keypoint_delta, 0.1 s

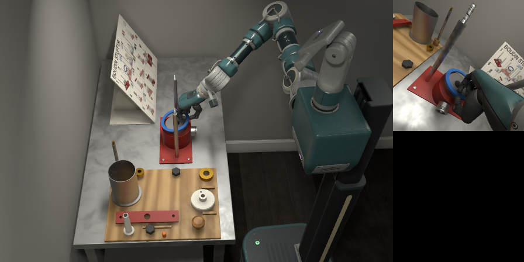R -36 1308 1226, -4 100 -2, -100 -4 -3, 1, tips 17 35 106, 18 57 108, 6 45 64, -10 42 57, -22 41 52. Base. Camera 1428, 0 75 67, 100 0 0

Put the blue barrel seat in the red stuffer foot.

R509511502482499490491497491t500504498i501496498m500500500r500500500l500500500 B500500500
